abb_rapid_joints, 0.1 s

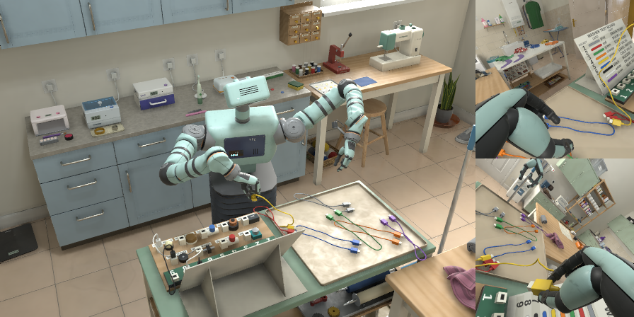R joints 93 43 -36 79 123 -94 11, 580 -38 263, 9 15 -98, 29 94 17, 5, tips 14 28 105, 15 53 106, 6 37 53. L joints 59 130 -41 120 155 -49 31, 426 333 247, 0 -50 -87, -100 0 0, 15, tips 12 -20 104, 13 -59 105, 6 -36 62. Torso joints 184. Base. Camera 1917 -264 1320, -83 11 -55, 14 99 -2
T_ROB_R: MoveAbsJ [93.1,43.2,-35.8,79.5,123.1,-94.3,10.7], vmax, fine, tool0;
T_ROB_R: g_MoveTo 4.8;
T_ROB_R: Set_thumb [14.2,27.9,104.7];
T_ROB_R: Set_index [14.8,53.0,106.1];
T_ROB_R: Set_middle [5.7,37.5,52.8];
T_ROB_L: MoveAbsJ [58.7,130.5,-40.8,120.1,155.0,-48.6,30.8], vmax, fine, tool0;
T_ROB_L: g_MoveTo 15.0;
T_ROB_L: Set_thumb [12.5,-19.9,104.4];
T_ROB_L: Set_index [13.0,-58.9,105.0];
T_ROB_L: Set_middle [5.5,-36.1,61.9];
Set_torso [184.4];
Set_base [0.0,0.0,0.0];

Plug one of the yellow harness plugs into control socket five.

T_ROB_R: MoveAbsJ [86.6,43.2,-31.6,75.0,125.3,-96.4,-7.0], vmax, fine, tool0;
T_ROB_R: g_MoveTo 0.0;
T_ROB_R: Set_thumb [17.2,39.9,100.7];
T_ROB_R: Set_index [14.8,40.0,102.1];
T_ROB_R: Set_middle [5.6,37.5,53.5];
T_ROB_L: g_MoveTo 15.1;
T_ROB_L: Set_thumb [12.5,-19.8,104.4];
T_ROB_L: Set_index [12.9,-58.7,105.0];
T_ROB_L: Set_middle [5.5,-36.6,61.2];
